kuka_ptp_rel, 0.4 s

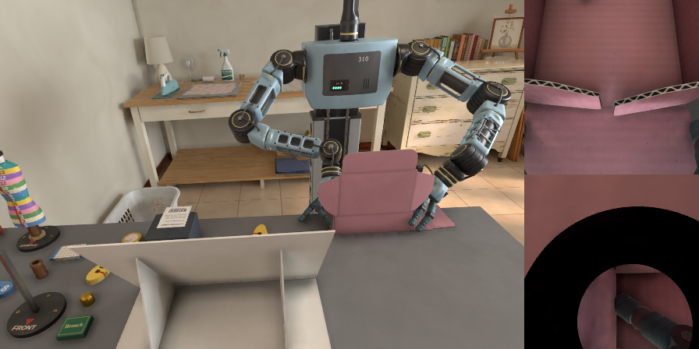R joints 46 38 -81 108 5 -75 -5, 519 -127 779, 71 -8 -70, 10 99 -1, 112, tips 19 -92 115, 19 92 115, -19 8 125, -19 -12 128. L joints 55 46 -79 88 108 -49 22, 479 88 780, 2 -70 -72, -100 -1 -1, 112, tips 18 74 127, 19 -80 124, -19 -74 125, -19 70 127. Torso joints 658. Base. Camera 1236 -294 1332, -88 -3 -47, 0 100 -6

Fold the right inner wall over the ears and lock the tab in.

R: PTP_REL {A1 3.18, A2 1.37, A3 2.96, A4 1.82, A5 14.10, A6 -1.36, A7 -7.89}
R: SET_index({index_x 0.0, index_y 1.0, index_z -1.0})
R: SET_middle({middle_x 0.0, middle_y 1.1, middle_z 0.6})
R: SET_ring({ring_x 0.0, ring_y -2.9, ring_z 1.5})
L: PTP_REL {A1 -0.08, A2 0.29, A3 -0.01, A4 0.42, A5 -0.06, A6 0.18, A7 0.05}
L: GRIP(111.6)
